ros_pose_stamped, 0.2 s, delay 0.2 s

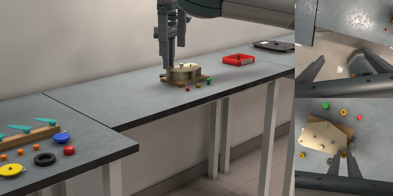R 718 -80 73, -1 0 -100, 26 97 0, 20. L 559 259 229, 0 0 -100, 0 -100 0, 128. Camera 91 1384 491, 42 -85 -33, -90 -44 -1
right_pose: {position: {x: 0.7180, y: -0.0800, z: 0.0734}, orientation: {x: -0.132, y: -0.991, z: 0.002, w: 0.003}}
right_gripper: {position: 0.0196}
left_pose: {position: {x: 0.5592, y: 0.2591, z: 0.2292}, orientation: {x: -1.000, y: 0.000, z: 0.001, w: 0.000}}
left_gripper: {position: 0.1280}

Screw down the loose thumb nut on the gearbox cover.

right_pose: {position: {x: 0.7178, y: -0.0798, z: 0.0734}, orientation: {x: -0.592, y: -0.806, z: 0.002, w: -0.001}}
right_gripper: {position: 0.0000}
left_pose: {position: {x: 0.5590, y: 0.2592, z: 0.2293}, orientation: {x: -1.000, y: 0.000, z: 0.000, w: 0.001}}
